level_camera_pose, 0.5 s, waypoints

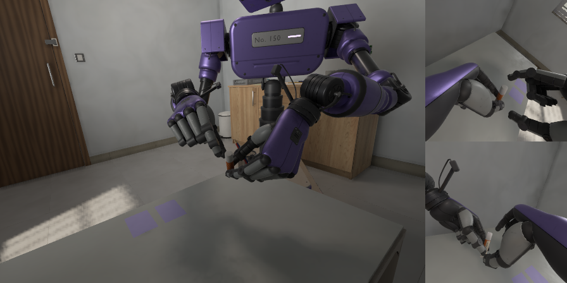R 5 214 597, 42 81 -42, -15 -39 -91, 66, tips 26 18 218, 26 145 219, 11 76 130, -17 70 116, -37 68 104. L 45 270 585, -71 56 42, 18 -44 88, 4, tips 28 -60 217, 29 -102 220, 12 -79 110, -17 -75 98, -39 -73 89. Camera 423, -2 30 95, 100 7 0
R501554399542581458485461409066t500500500i500500500m500500500r500500500l500500500 L511567396429556542518456588004t500500500i500500500m500500500r500500500l500500500

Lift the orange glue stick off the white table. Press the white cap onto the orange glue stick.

R502548400536589473483478404054t500508500i500490500 L511567397424561524520488597000t503468489i504532487l501500500
